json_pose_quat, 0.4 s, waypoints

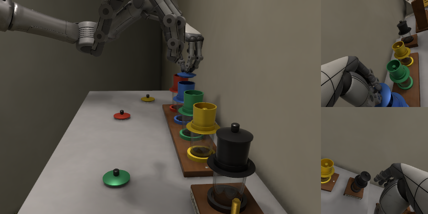R 645 -160 296, 0 0 -100, 99 -17 0, 104, tips 9 -10 133, 25 112 135, 7 113 135, -11 113 131. L 745 247 197, 6 -6 -100, -76 64 -8, 4, tips 17 -39 134, 26 -59 135, 7 -60 135, -11 -47 60. Camera 704 -569 344, -4 95 -32, 100 5 2
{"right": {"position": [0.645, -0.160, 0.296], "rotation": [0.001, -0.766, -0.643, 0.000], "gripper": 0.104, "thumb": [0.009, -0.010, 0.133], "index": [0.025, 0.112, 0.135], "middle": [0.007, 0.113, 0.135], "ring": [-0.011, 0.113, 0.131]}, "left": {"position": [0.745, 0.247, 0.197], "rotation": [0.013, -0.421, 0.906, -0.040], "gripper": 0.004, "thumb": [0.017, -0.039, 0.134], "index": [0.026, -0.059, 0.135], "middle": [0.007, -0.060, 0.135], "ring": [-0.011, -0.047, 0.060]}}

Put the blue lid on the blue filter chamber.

{"right": {"position": [0.644, -0.161, 0.296]}, "left": {"position": [0.747, 0.249, 0.192], "rotation": [0.017, -0.422, 0.906, -0.038], "gripper": 0.000, "thumb": [0.016, -0.050, 0.131], "index": [0.025, -0.055, 0.134], "middle": [0.006, -0.054, 0.133], "ring": [-0.011, -0.046, 0.060]}}
